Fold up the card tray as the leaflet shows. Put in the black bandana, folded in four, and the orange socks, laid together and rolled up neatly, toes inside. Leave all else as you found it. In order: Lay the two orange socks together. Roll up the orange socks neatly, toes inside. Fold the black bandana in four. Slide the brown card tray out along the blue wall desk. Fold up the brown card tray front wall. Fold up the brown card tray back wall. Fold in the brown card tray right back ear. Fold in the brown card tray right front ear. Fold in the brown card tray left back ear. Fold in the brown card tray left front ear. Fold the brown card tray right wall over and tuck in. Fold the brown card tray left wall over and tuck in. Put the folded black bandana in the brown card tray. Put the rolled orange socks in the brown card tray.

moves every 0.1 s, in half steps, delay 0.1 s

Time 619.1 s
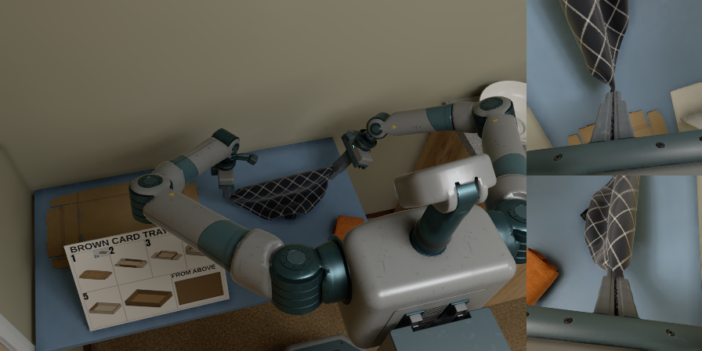C554 R567863514451586487475500597002e663760489 L481862491501600499508499400002e444762423

R491522535 L492522537
R493518534 L491520533
R493514527 L493514527
R495510522 L496510520
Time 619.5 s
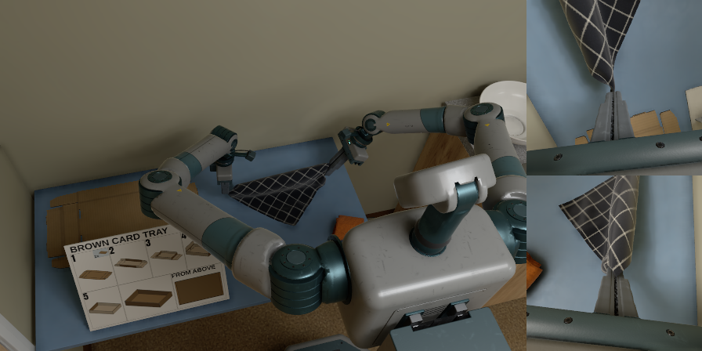C554 R565868520451586487475500597002e659765488 L479866498501600499508499400002e448765427

L498504512
hold
hold
hold
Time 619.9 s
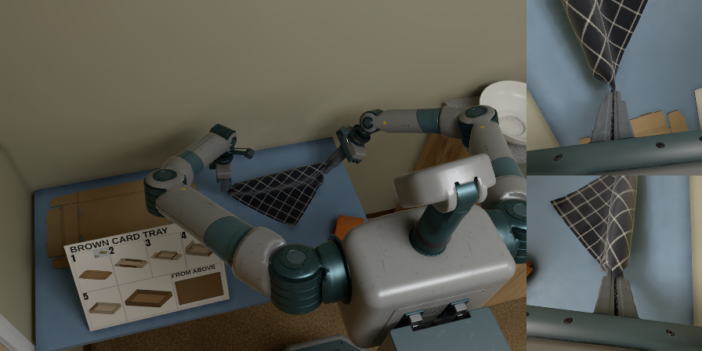C554 R565869522451587487475500597002e657766488 L479867500500600499508499400002e449765428

hold
R503498499
hold
R502506501
R499514502
R499520504
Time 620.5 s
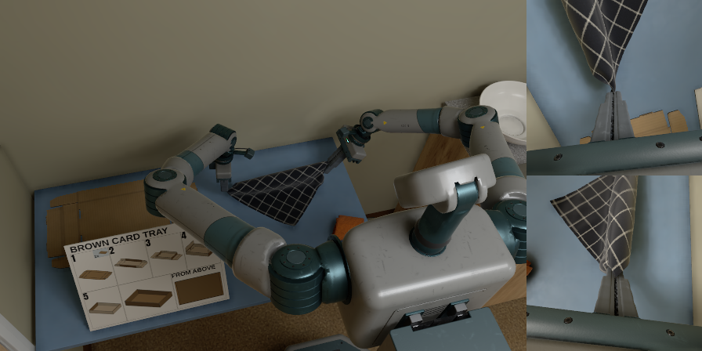C554 R565869523451587487475500597002e657767488 L479867500500600499508499400002e449765428

R498520506
R501514503
L501498498
hold
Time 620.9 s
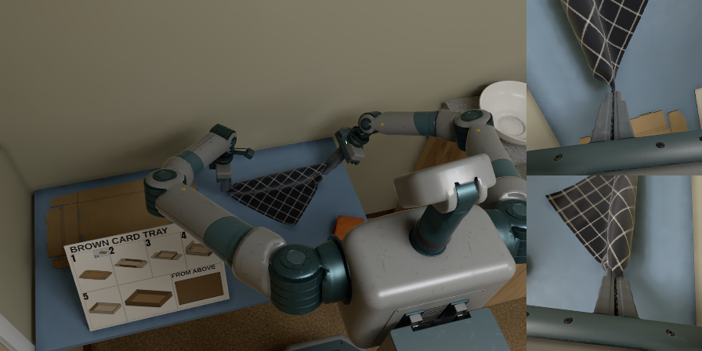C554 R565873524451586487475500597002e655769487 L479867500500600499508499400002e449765428

hold
R503496499500500500540
R504496499500500500540
R504496499500500500540
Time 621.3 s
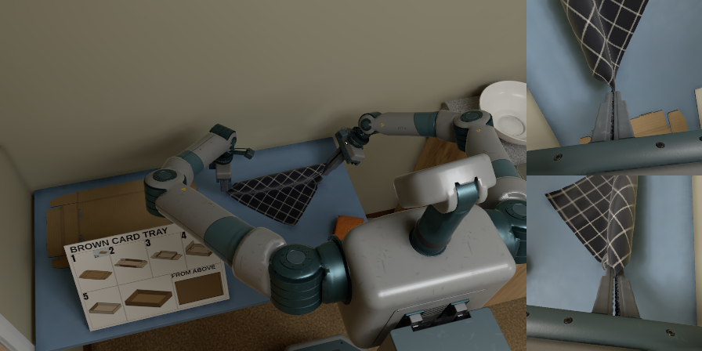C554 R565873524451587487475500597019e655769487 L479867500500600499508499400002e449765428

R503496499
hold
hold
hold
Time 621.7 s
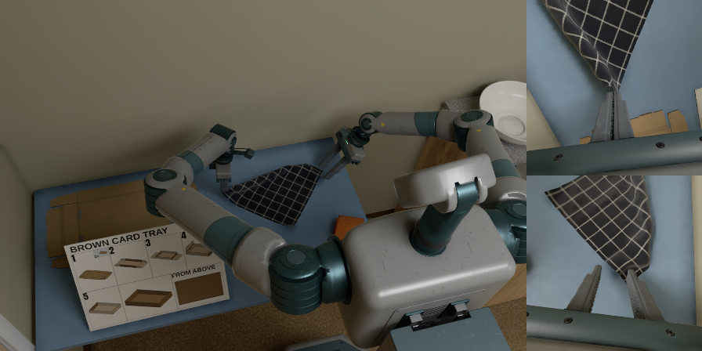C554 R565873524452587487475500597045e655769487 L479867500500600499508499400002e449765428

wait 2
R509488499e499492504
R516478501
R526464504
R533454502
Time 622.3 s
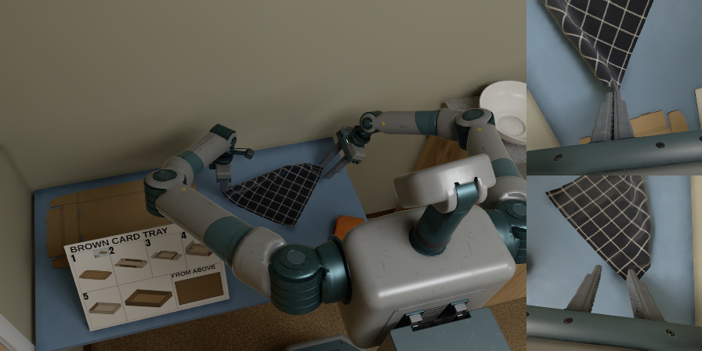C554 R566871524451587487475500597045e656767488 L479867500500600499508499400002e449765428

R530440499499504497500
R523432493498508493500
R507432479496514488500
R497438463493520483500
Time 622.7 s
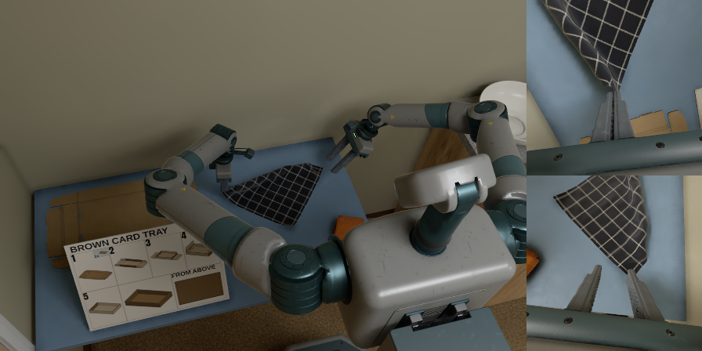C554 R571862525452587488477501597045e662760489 L479867500500600499508499400002e449765428

R485446449492524479500
R479454441492524479500
R475468435494526479500e441422521
R472482432495528477500e438442515
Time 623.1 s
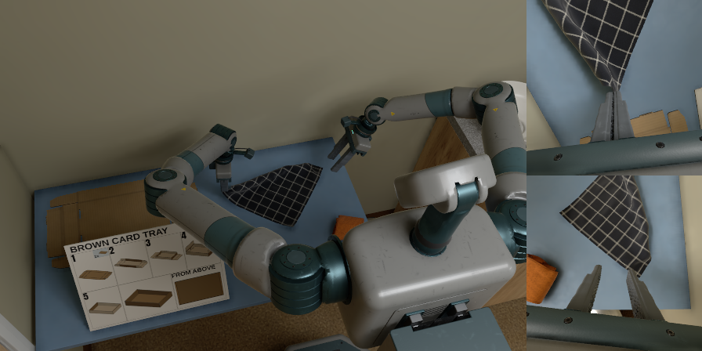C554 R569852516462592491492507599045e659742493 L479867500500600499508499400002e449765428

R465492434497528478500e430468513
R459500434497526478500e430486509
R455504439498524480500e429502506
R453508438498524480500e423510504
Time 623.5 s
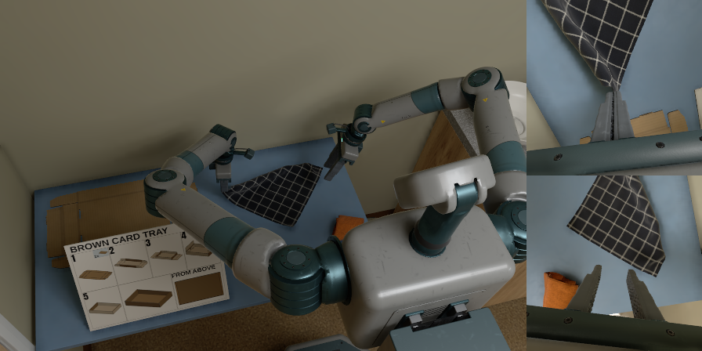C554 R563851506472596494507508599045e650737494 L479868500500600499508499400002e449766428

R452512440499524483500
R450512441499524483500
R451512444500524481500
R452514442500524481500
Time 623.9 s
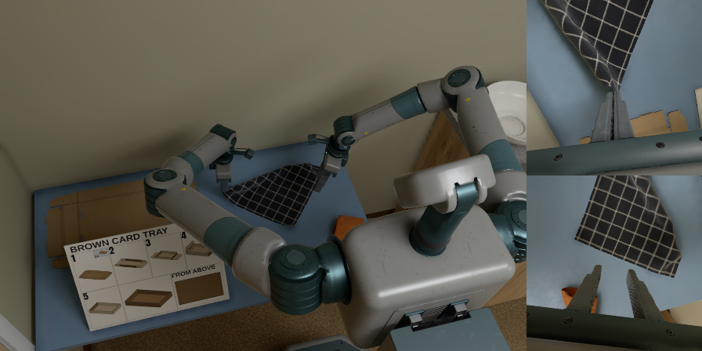C554 R555853496482598497522507597045e637737495 L479867500500600499508499400002e449765428

R454518443500524481500
R455522443499524483500
R457530446501522485500
R461538447501518490500
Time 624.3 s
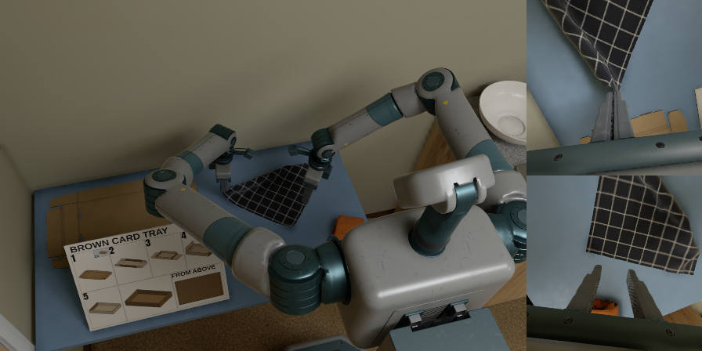C554 R546856487493600498537504593045e620739493 L478867500500600499508499400002e449765428

R467544453502514492500
R475544462502512494500
R480538472501510496500
R486532479501508496500
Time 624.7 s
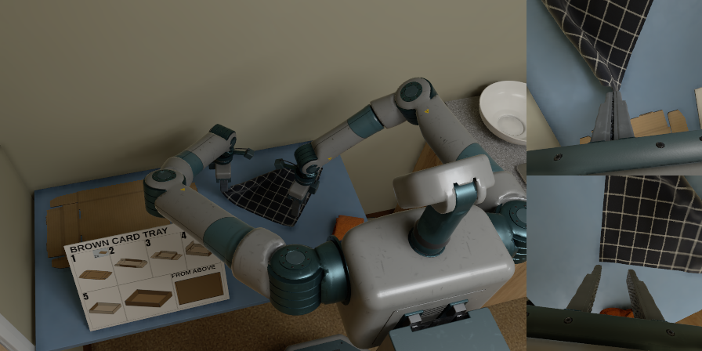C554 R540863479499600500546501589045e608745489 L478867500500600499508499400002e449765428

R492518485
R497508491
hold
hold
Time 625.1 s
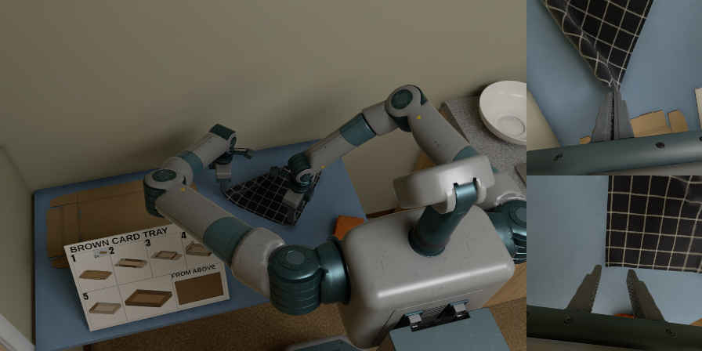C554 R538868476501600500549500587045e604748487 L478867500500600499508499400002e449765428

R503498499
R503498499499498502485
R503498497499494502500e498500499
R501498496500486500500e494498498
